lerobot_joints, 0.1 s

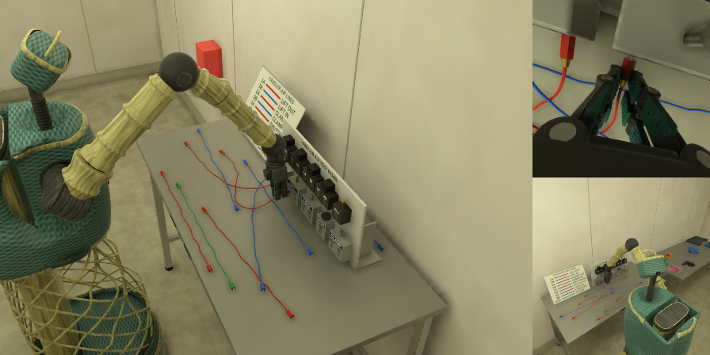R joints 135 -3 4 98 -2 -30 3, 809 -162 56, 12 0 -99, 6 -100 1, 13. Torso joints 608. Base. Camera 179 -1624 1368, 29 73 -61, 93 -37 0
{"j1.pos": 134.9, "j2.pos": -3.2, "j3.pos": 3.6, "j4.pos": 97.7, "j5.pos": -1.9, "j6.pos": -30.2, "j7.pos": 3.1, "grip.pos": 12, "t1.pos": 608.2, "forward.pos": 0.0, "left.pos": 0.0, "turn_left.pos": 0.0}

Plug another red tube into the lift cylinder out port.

{"j1.pos": 134.6, "j2.pos": -3.1, "j3.pos": 3.5, "j4.pos": 96.7, "j5.pos": -1.9, "j6.pos": -30.5, "j7.pos": 3.1, "grip.pos": 0, "t1.pos": 608.3, "forward.pos": 0.1, "left.pos": 0.0, "turn_left.pos": 0.0}
